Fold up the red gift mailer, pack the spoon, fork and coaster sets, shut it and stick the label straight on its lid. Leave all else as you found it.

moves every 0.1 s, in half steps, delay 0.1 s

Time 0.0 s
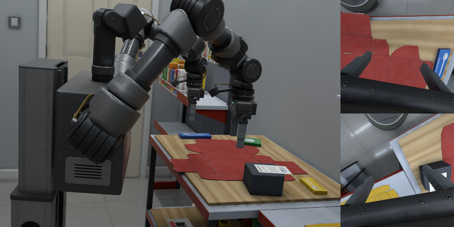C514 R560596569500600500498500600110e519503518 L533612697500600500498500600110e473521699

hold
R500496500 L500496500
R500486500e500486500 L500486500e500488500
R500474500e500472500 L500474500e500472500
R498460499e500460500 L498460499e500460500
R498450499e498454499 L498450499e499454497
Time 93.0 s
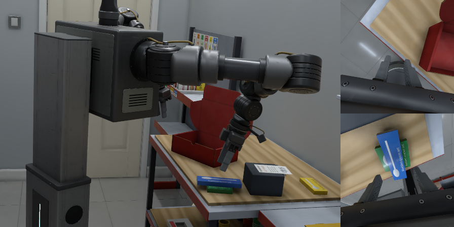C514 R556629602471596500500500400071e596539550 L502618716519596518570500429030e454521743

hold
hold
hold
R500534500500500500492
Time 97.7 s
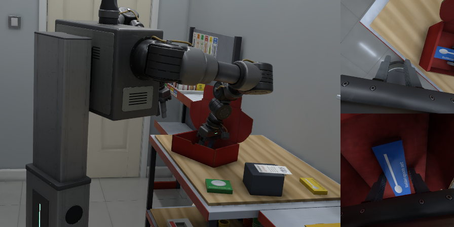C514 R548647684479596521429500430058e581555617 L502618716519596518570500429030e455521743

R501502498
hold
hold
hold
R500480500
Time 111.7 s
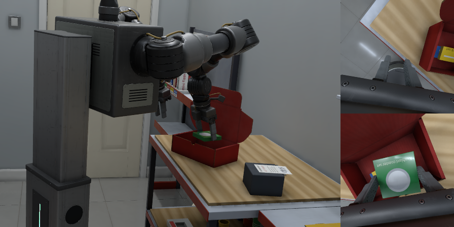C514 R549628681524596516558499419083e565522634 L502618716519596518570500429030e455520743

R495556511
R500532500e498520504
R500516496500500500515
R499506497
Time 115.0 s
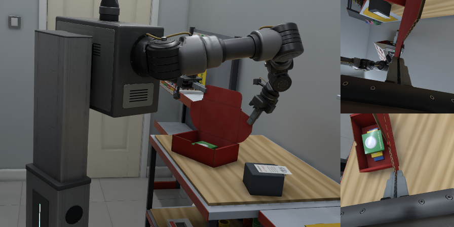C514 R590607672467588533571500571002e592521592 L548585715569518430571503570002e435565748

R499502502
hold
hold
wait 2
L498500504
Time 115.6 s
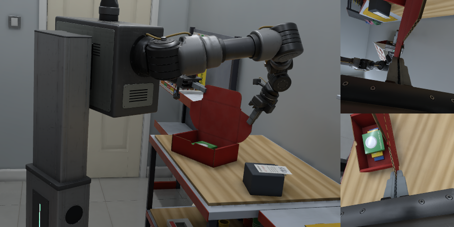C514 R590607672466588533571501571002e592521592 L548585715569518430571503570002e435565748

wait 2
L493502497517500483500
L486504491535500463500
L481508484555500444500e456504508
L476514480568500430500e448508507
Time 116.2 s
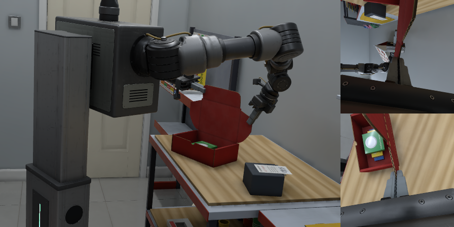C514 R589607672467588533571500571002e592521593 L547585714572517433570481569002e433565749

L476522480578500424500
L479528484578500422500
L484534488578500422500
L487538490581500421500
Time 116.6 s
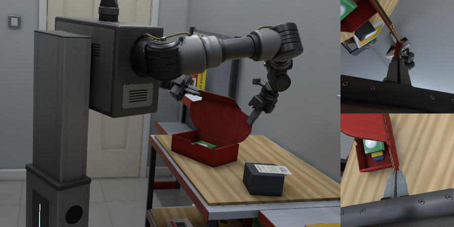C514 R589607672467588533571500571002e592521592 L543589709579510440542420542002e424568749

L492540494580500423500
L496542498580500423500e503528488
L502542505578498424500e517526488
L507540508577498425500
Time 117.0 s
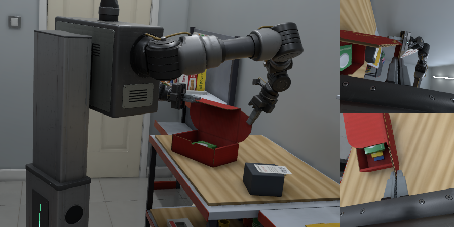C514 R589607673467588533571500571002e592521592 L541596708582497442490401491002e422575747

L510534511572498432500
L512528512563498441500
L508518511543498460500
L505510504517498483510
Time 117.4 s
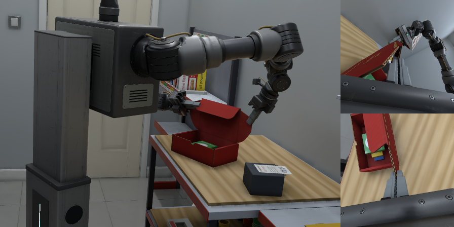C514 R589607673467588533571500571002e592521592 L543601710578487439450428451002e428579745

L497496496481500522507
L491484491449500553522
L487472490429498571500
L488468492425498575527e466470517
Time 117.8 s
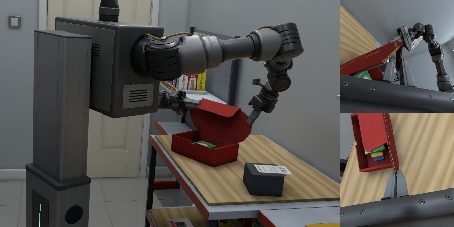C514 R589607673467588533571500571002e592521592 L542600709580491441465413466019e426579745

L485466504425500575500
L480466519432502570500
L464476539449500553500
L452484551472504531500
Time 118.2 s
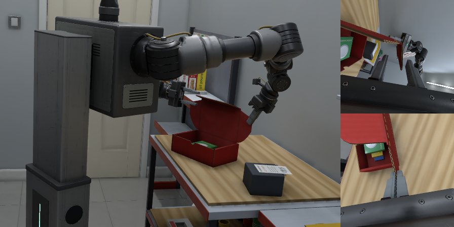C514 R589607673467588533571500571002e592521592 L539593711582504442514402513040e419573748

L459490545517522506500
L471492533558542485500
L483492523578554475500
R503502499500500500500 L485492522583558473500
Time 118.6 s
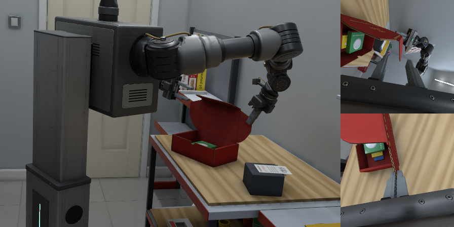C514 R589607673467588533571500571002e592521592 L531591719571517431517402493040e417562752

L489494524585558474500e577368505
L493500525585558474500e580364493
L500508524585558474500e582370481
L507514523585558474500e581380469
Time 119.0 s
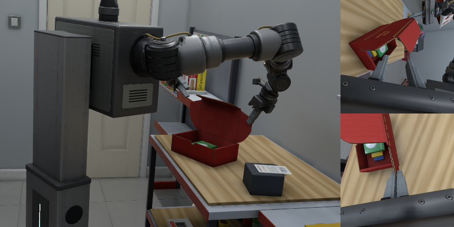C514 R589607673467588533571500571002e592521592 L529591724548548427485422439040e431538753

L512516521585558474500
L515518520583556474500e559416463
L514518518583556474500e543442469
L516522514580554475493e534456474
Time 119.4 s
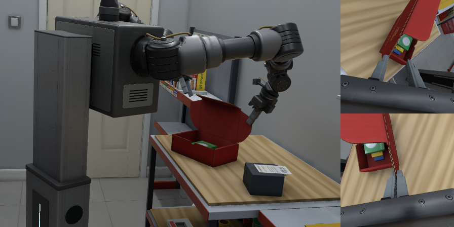C514 R589607673467588533571500571002e592521592 L531594729534578448446471421040e445517747

R500500500 L517534501551534484500
L520546490523514493486
L522556482
L520552481500500500474
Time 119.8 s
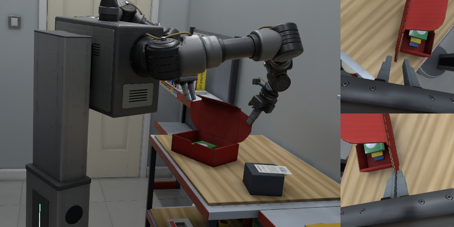C514 R589607673467588533571500571002e592521592 L534602728534588467429501429026e451513743

L513532486
L505512494
hold
hold
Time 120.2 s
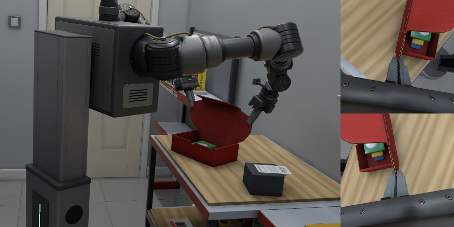C514 R589607673467588533571500571002e592521592 L536607727534588467429501429002e455517743

hold
R495500496500520500500 L497502492500480500500
R487500490500542500500 L492502483500458500500
R475502486500572500500 L487502472500428500500
R466500484500594500500 L485502460497406501500
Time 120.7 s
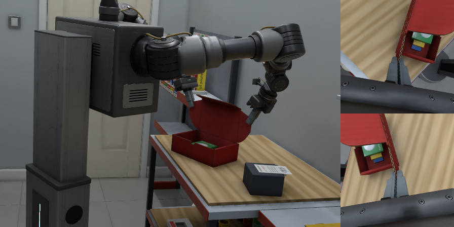C514 R588607672472589537580500561002e593522588 L536607726538588473439501421002e452517744

R460500490500606500500e506502474 L491502454497392501500e515492492
R459500498500610500500e494490522 L498502453498390499500e558488470
R462500506500604500500e485488566 L507502457498396499500
R464500512500598500500 L511500461496402498500
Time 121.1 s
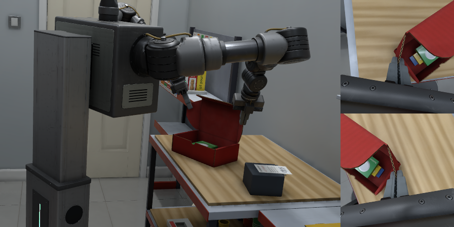C514 R581607669503589546600499495002e595523582 L533607718547588504505502400002e454516743

R467500518500594500500 L516500466496406498500
R470500521500592500500 L521500468498410499500
R479500521500578500500e434470622 L520500476498424499500
R486500516500558500510e439464593 L517500483499444497510e561496431
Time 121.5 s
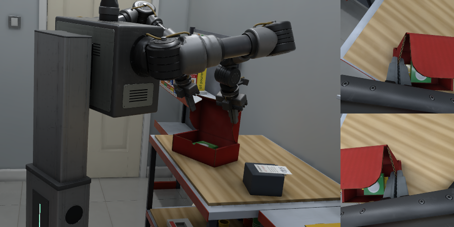C514 R574607672530588535576500435003e587519604 L536607711535588531566501425002e476513726

R501500503500510500500e482474520 L504500497499490497500e510490483
R515500487500456500532 L488502512501544498532
R526500472500418500500 L475500521498582499500
R526500464500404500500 L465500523498596499500e374508609
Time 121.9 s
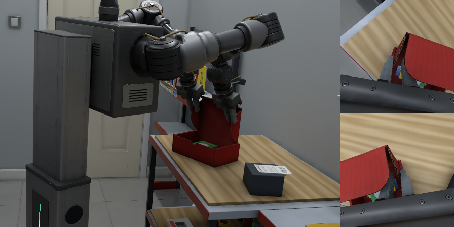C514 R573607673534589532569500427023e583515610 L537607710532588535573501431026e480512722

R524498454500400500500 L453498525498600499500e356514605
R518498442500398500500 L440498520500602500500e350524594
R526498444495398497500 L440498529502602505500e375516565
R548500458482398492500 L457500550509600519500
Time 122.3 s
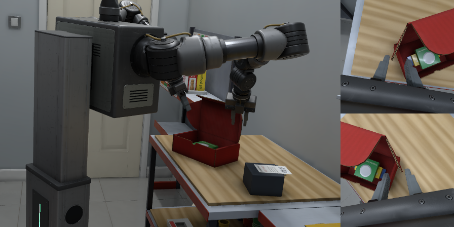C514 R578607664507589545599499486034e594520580 L528607715546589507514501401034e453515743

R558500489474400486500 L490500559514600526500
R542500528470406484500e471456610 L527500546517596530500
R523498550470412484500e454456646 L551498533517592530500
R515496558471414482500e441472656 L557496524517590530500e628494425
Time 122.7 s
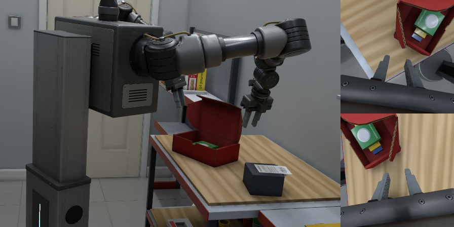C514 R587607661488595529585496552034e593516583 L525607724529595488447505415034e450512743

R498494552476430485500e443488632 L551492504514572522500e610510430
R470494546488464492500 L545492470507538512500e575510447
R454494538 L535494453
R451496530 L527496451
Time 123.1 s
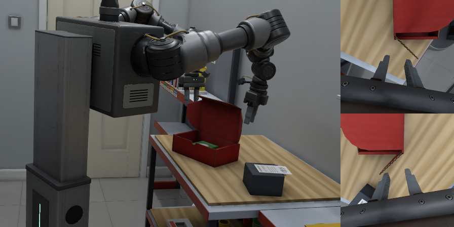C514 R587606672488599507553500585034e582512609 L536606725507599487414500449034e471512730

R456498519 L518498456
R461502504500500500500 L504502462
R465508490 L488510464
R464516477 L475516464
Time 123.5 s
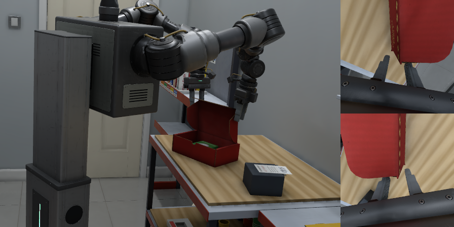C514 R578606676488599507553500585034e580512612 L539606716507599488414500450034e476512726

R465524471 L469526463
R468532470 L469534468
R472538474 L472540474
R479542479 L478540481
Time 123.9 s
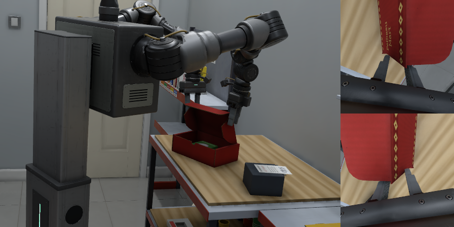C514 R572610671489599507553500585035e583514609 L534610710507599489414500450034e474514729

R486540482 L484536488
R493534488 L487530494
R497524492 L491522500
hold
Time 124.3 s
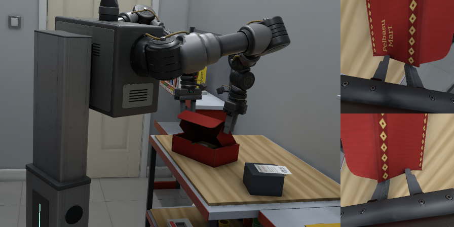C514 R569617667489599508553499585036e585518608 L530617707507599488414500450034e473518731

hold
hold
hold
R519492487
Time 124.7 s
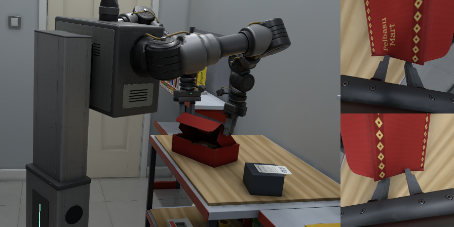C514 R569618667488599508553500585035e585519607 L530619707507599488414500449034e473519731

R535478477501500498504
R525456470506506496500
R498440471511512492509
R482432472514516489500 L499500497
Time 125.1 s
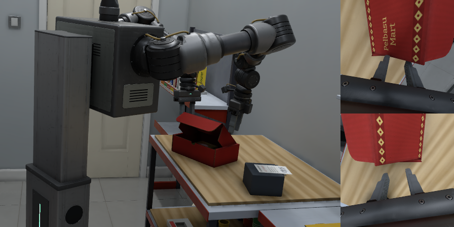C514 R573612662490599510555497584043e587516602 L530619707507599488414500449035e473519731

R472432476515518487507
R440446492519524482500e489454486
R406462512522528482500e471456535
R402488531517520488500e463476571
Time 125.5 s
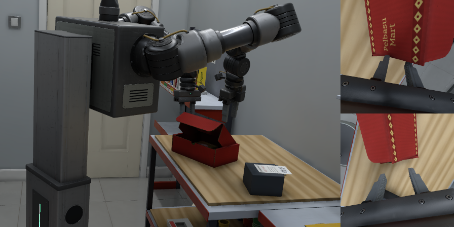C514 R564600659503597523565480573050e587507593 L530619707507599488414500449035e473519731

R418506548e458494586
R432518556
R440522554500500500500
R453538540
